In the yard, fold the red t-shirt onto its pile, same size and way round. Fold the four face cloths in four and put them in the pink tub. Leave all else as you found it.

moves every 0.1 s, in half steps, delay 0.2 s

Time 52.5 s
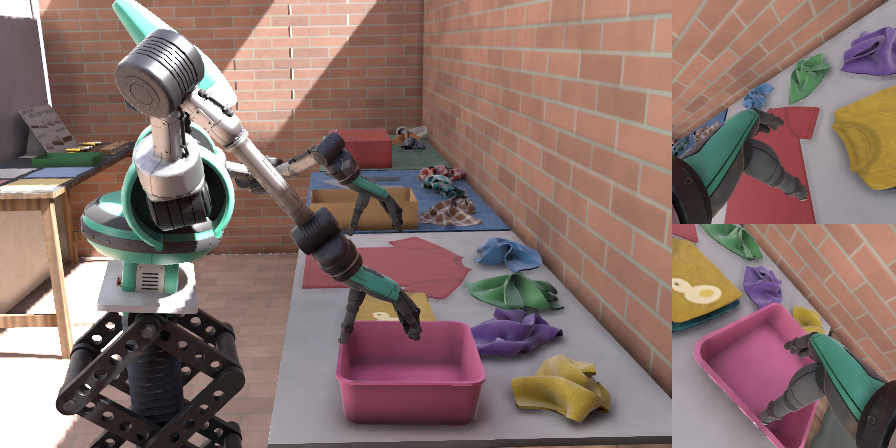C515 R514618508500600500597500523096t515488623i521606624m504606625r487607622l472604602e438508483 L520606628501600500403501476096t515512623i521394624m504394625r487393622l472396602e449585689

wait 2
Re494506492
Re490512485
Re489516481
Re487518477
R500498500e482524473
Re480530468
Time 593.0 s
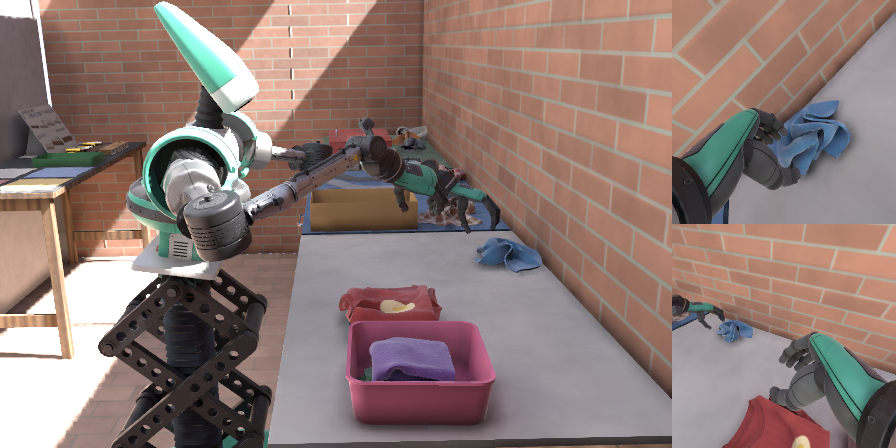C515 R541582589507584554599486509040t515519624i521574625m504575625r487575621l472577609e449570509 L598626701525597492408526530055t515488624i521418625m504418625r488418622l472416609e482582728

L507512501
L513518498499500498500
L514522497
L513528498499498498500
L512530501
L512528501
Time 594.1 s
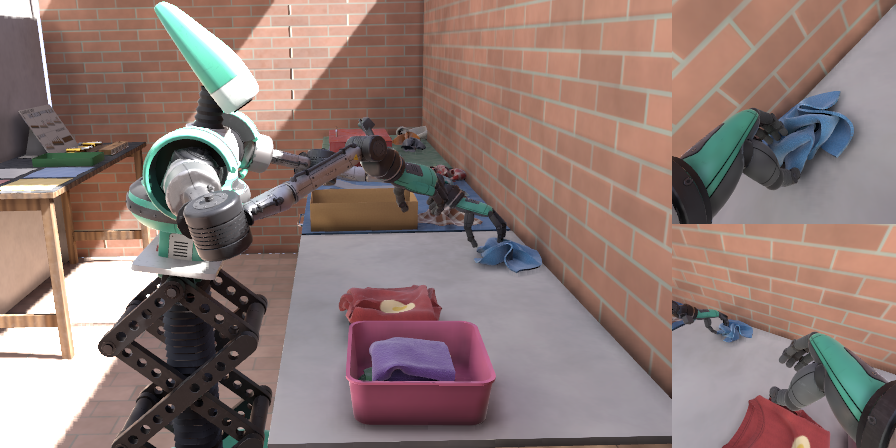C515 R541582589507584554599486509040t515519624i521574625m504575625r487575621l472577609e449570509 L604637700527596492409528529055t515488624i521418625m504418625r488418622l472416609e486586717

hold
L500502500
L500500500
hold
hold
hold
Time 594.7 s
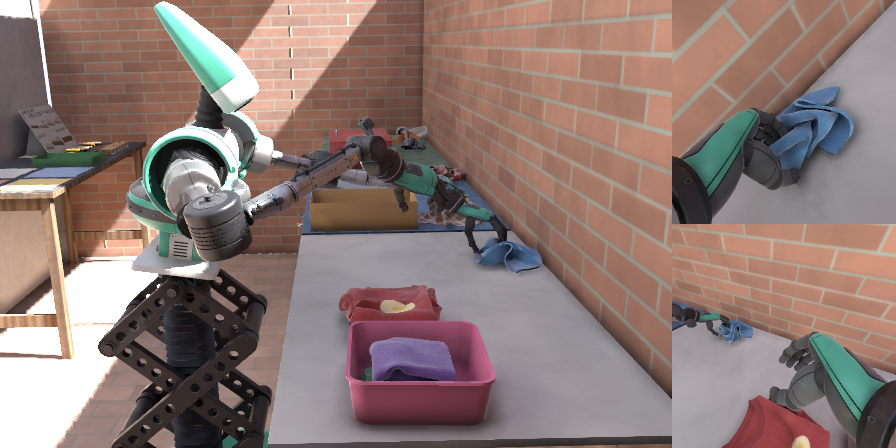C515 R541582589507584554599486509040t515519624i521574625m504575625r487575621l472577609e449570509 L604640700527596491408528528055t515488624i521418625m504418625r488418622l472416609e487587714

hold
Lt500496500i500503500m500503500r500503500l500502500
Lt500493500i500505500m500505500r500505500l500504500
Li500505500m500505500
Lt500495500i500505500m500505500r500506500l500504500
Lt500496500i500505500m500505500r500505500l500504500
Li500505500m500505500r500506500l500504500
Lt500497500i500505500m500505500r500506500l500504500
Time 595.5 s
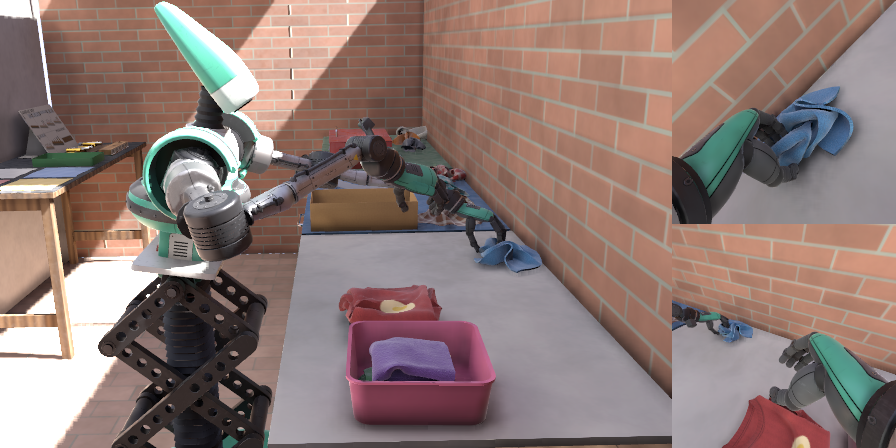C515 R541582589507584554599486509040t515519624i521574625m504575625r487575621l472577609e449570509 L604640700527596491408528528042t515481624i521424625m504425625r488425622l472421609e487587714

Lt500496500i500505500m500505500r500506500l500504500
Li500505500m500505500r500506500l500504500
Lt500496500i500505500m500505500r500506500l500504500
Lt500496500i500505500m500505500r500506500l500505500
Lt500496500i500505500m500505500r500506499l500505500
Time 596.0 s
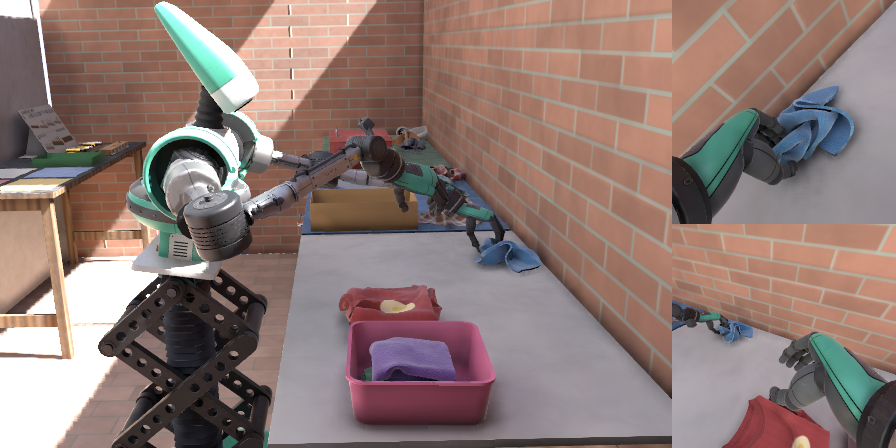C515 R541582589507584554599486509040t515519624i521574625m504575625r487575621l472577609e449570509 L604640700527596491408528528030t515477624i521431625m504433625r488434622l472427609e487587714

Lt500496500i500505500m500505500r500506499l500505500
Lt500495500i500506500m500505500r500506500l500506500
Lt500495500i500506500m500506500l500506500
Lt500495500i500507500m500506500r500505500l500506500
Lt500494499i500507499m500506499r500506500l500506500
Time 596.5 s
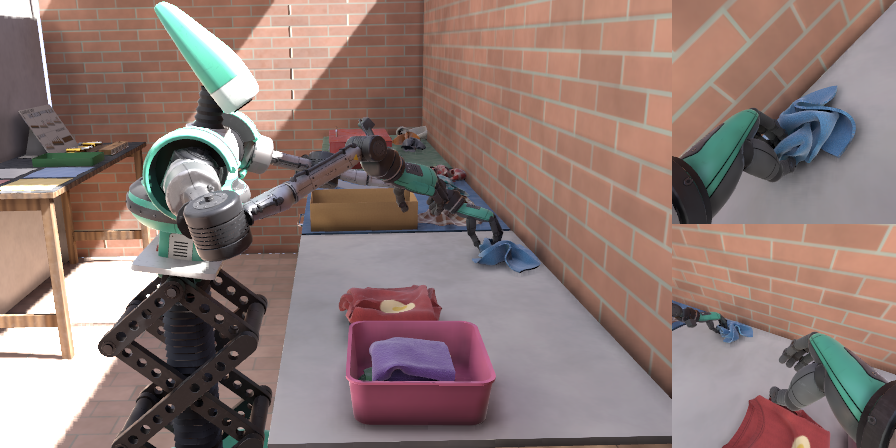C515 R541582589507584554599486509040t515519624i521574625m504575625r487575621l472577609e449570509 L604640700527596491408528528018t515472625i521438626m504440626r488443622l472436610e487587714

Lt500493500i500508499m500507499r500506500l500506500
Lt501497500i500509499m500507499r500506500l501506500
Lm500507499l501506500
Li500505498m500509498r500503499l500506500
Lt501486496i499509497m500505497l500505499
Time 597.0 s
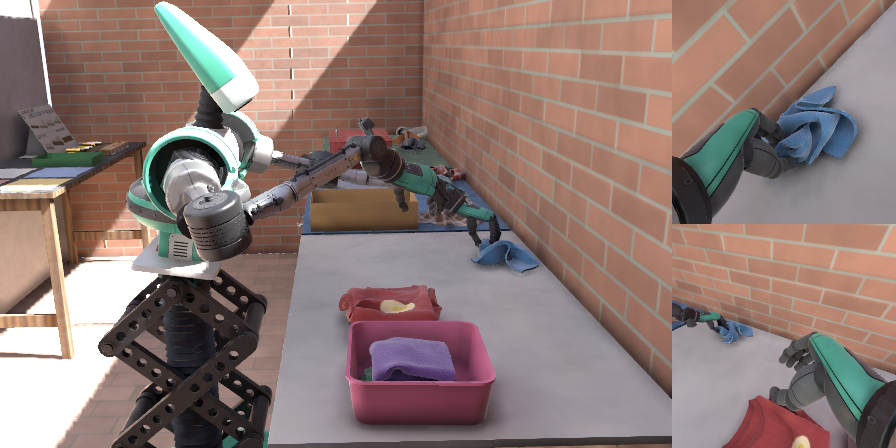C515 R541582589507584554599486509040t515519624i521574625m504575625r487575621l472577609e449570509 L605640700527596491408528528012t514471626i522443627m504445627r488451622l472445610e487587714

Lt503470490i498516494m501508495
Lt505459482i498522490m502511493
Lt506457480i498524489m502513493
hold
L498502501
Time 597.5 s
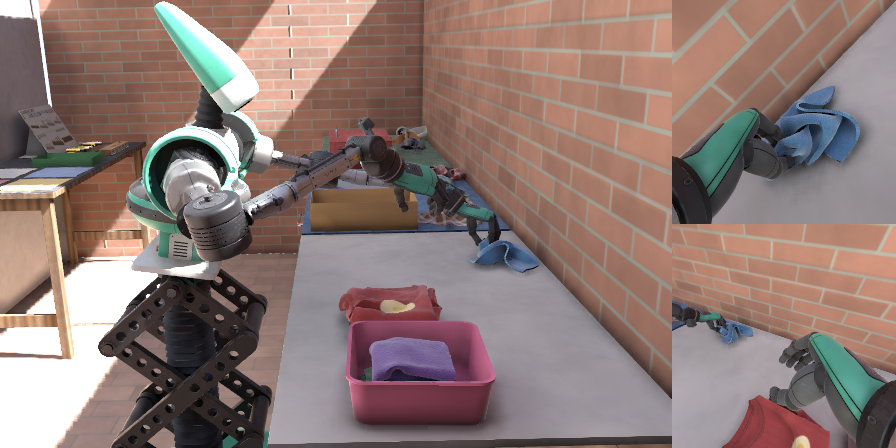C515 R541582589507584554599486509040t515519624i521574625m504575625r487575621l472577609e449570509 L604640700527596491408528528007t514468625i520446626m505446627r487452622l472451609e487587714

Li498525489
L498504501501500502500m498515492
Li498525488
Lt505459479m498516492
L497504499
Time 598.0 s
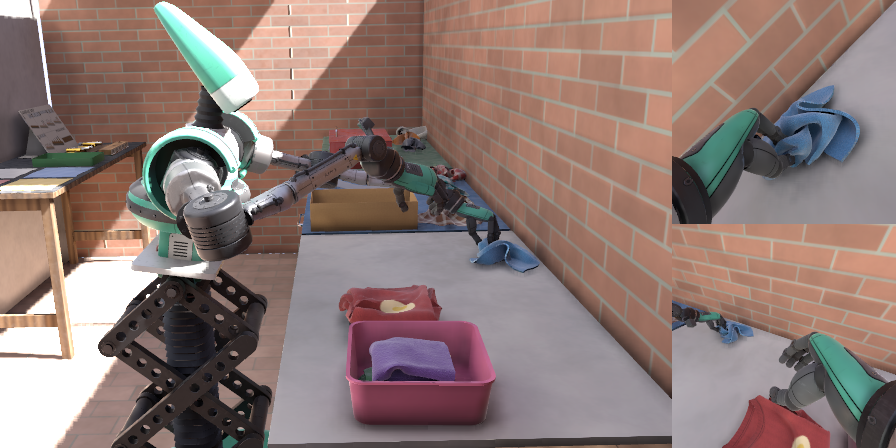C515 R541582589507584554599486509040t515519624i521574625m504575625r487575621l472577609e449570509 L604640701527596491408528528006t515467625i522447627m508446627r487452622l472451609e487587715

L497506499501500502500
hold
hold
L497506499501500502500
hold
